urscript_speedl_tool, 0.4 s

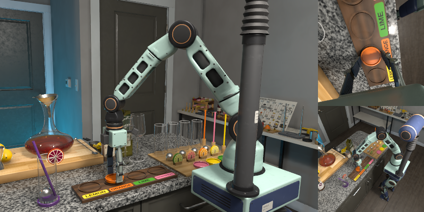R -164 432 992, 0 100 0, 56 0 -83, 71. Base. Camera 1397, 0 16 99, 100 -2 0

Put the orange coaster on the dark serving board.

speedl(in_tool([-0.001, -0.001, 0.015, 0.00, 0.00, 0.00]), a=5)
rq_move(132)
set_base([0.000, 0.000, 0.000])
